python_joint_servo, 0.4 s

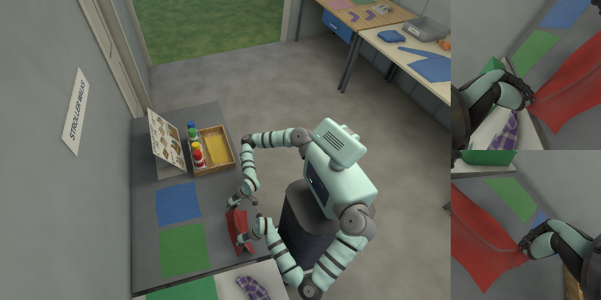R joints 56 46 -62 119 63 -107 115, 461 -113 104, 0 0 -100, 100 -4 0, 0, tips 13 40 101, 17 45 104, 4 45 104. L joints 55 39 -59 115 62 -107 109, 468 79 102, -1 0 -100, -100 3 1, 0, tips 14 -35 103, 19 -47 105, 4 -45 104. Torso joints 273. Base. Camera 585 504 1356, -11 -63 -77, -97 25 -7
right.servo_j([0.979, 0.804, -1.084, 2.084, 1.098, -1.862, 2.007])
right.gripper.move(0.000)
right.move_thumb(0.013, 0.040, 0.101)
right.move_index(0.017, 0.045, 0.104)
right.move_middle(0.004, 0.045, 0.104)
left.servo_j([0.964, 0.689, -1.037, 2.008, 1.077, -1.868, 1.898])
left.gripper.move(0.000)
left.move_thumb(0.014, -0.035, 0.103)
left.move_index(0.019, -0.047, 0.105)
left.move_middle(0.004, -0.045, 0.104)
torso.move(0.273)
base.move(0.000, 0.000, 0.000)

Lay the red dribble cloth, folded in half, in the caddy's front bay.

right.servo_j([1.050, 0.832, -1.042, 2.147, 1.254, -1.970, 2.061])
right.move_thumb(0.015, 0.051, 0.096)
right.move_index(0.016, 0.035, 0.099)
right.move_middle(0.003, 0.043, 0.102)
left.servo_j([1.023, 0.710, -0.992, 2.078, 1.226, -2.000, 1.982])
left.move_thumb(0.015, -0.051, 0.096)
left.move_index(0.017, -0.035, 0.100)
left.move_middle(0.004, -0.042, 0.103)
